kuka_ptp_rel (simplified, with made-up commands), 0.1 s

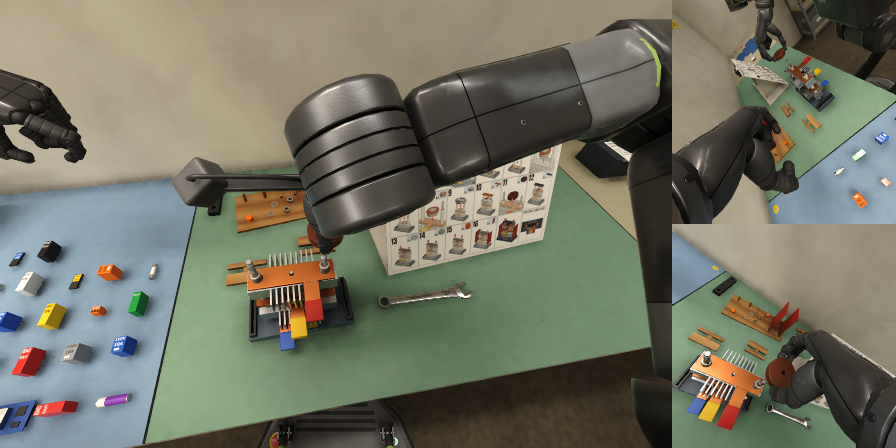R joints 113 16 -82 130 -103 99 -73, 327 19 269, 0 2 -100, 100 10 0, 43, tips 15 17 124, 24 74 125, 7 76 125, -10 43 56, -22 41 51. L joints 113 72 -86 81 130 -103 -69, 406 403 317, 0 0 -100, 0 100 0, 30, tips 16 -16 107, 16 -78 108, 7 -43 74, -10 -41 66, -21 -39 60. Torso joints 260. Base. Head 0 48. Camera 104 3 562, 62 0 -79, 0 -100 0

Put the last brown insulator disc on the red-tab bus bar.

R: PTP_REL {A1 1.19, A2 -2.33, A3 -1.19, A4 -1.45, A5 0.25, A6 -1.63, A7 0.36}
R: GRIP(28.4)
L: PTP_REL {A1 -0.08, A2 -0.02, A3 -0.03, A4 0.04, A5 -0.02, A6 0.09, A7 -0.01}
L: GRIP(29.9)
